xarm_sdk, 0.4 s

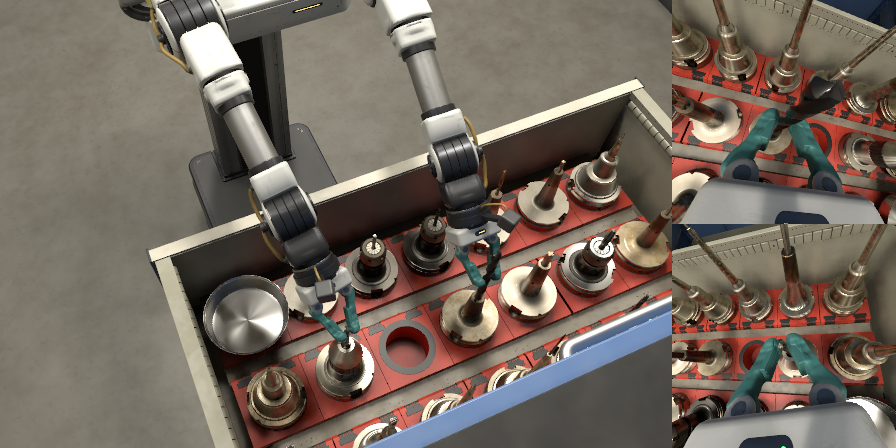R 768 -100 191, 73 14 -67, 18 -98 0, 6. L 767 143 177, 74 1 -67, 2 -100 0, 12. Camera 1108 -263 1117, -47 21 -86, 39 92 0
right.set_servo_cartesian([768.4, -100.0, 191.4, -179.9, -47.8, 10.5])
right.set_gripper_position(76)
left.set_servo_cartesian([767.4, 143.1, 177.3, 179.9, -47.6, 1.2])
left.set_gripper_position(141)

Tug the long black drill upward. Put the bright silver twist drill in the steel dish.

right.set_servo_cartesian([767.7, -100.0, 193.8, -180.0, -47.9, 10.5])
right.set_gripper_position(0)
left.set_servo_cartesian([767.7, 143.5, 182.7, 179.9, -48.0, 1.2])
left.set_gripper_position(0)
